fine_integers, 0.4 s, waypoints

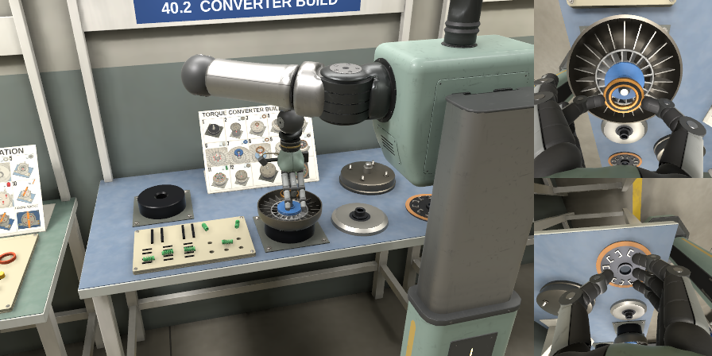R 400 -330 123, -3 14 -99, -100 -1 3, 27, tips 0 -23 145, 23 22 146, 0 21 146, -23 22 146. L 394 260 122, -2 1 -100, 100 -9 -2, 48, tips 0 35 132, 23 -91 137, 0 -32 132, -23 -88 141. Base. Camera -803 591 827, 86 -19 -47, -22 -97 -2
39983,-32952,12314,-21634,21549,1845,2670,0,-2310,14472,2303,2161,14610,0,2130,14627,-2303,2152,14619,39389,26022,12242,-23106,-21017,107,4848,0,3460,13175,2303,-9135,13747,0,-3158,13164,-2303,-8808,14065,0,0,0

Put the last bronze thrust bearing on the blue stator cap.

39999,-32935,12313,-21641,21556,1841,2696,0,-2320,14481,2303,2171,14604,0,2077,14561,-2303,2162,14614,39338,26043,8864,-23106,-21029,118,3348,0,3010,13019,2303,-9083,13773,0,-2514,12989,-2303,-8771,14118,2,-3,-1
